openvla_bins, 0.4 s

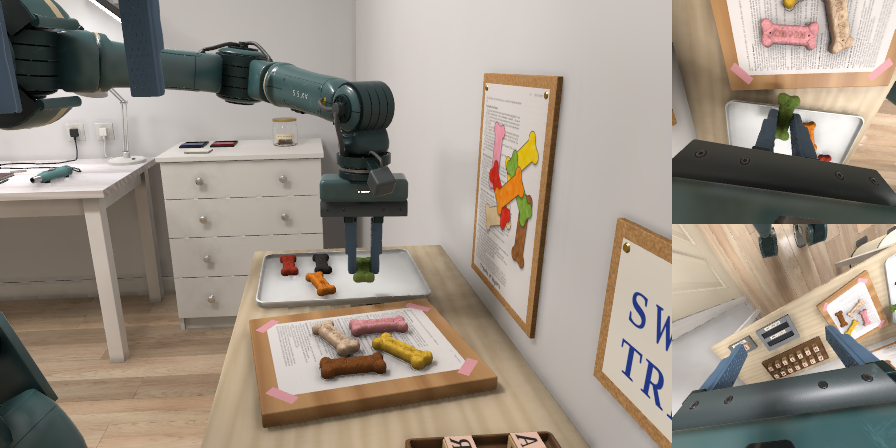R -138 -78 278, 2 95 30, 22 -30 93, 110. L 37 54 691, 2 95 30, -100 1 4, 19. Base. Camera 322, -2 -95 -30

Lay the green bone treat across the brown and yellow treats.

128 128 128 128 128 128 255 132 151 52 130 192 149 33 128 128 128
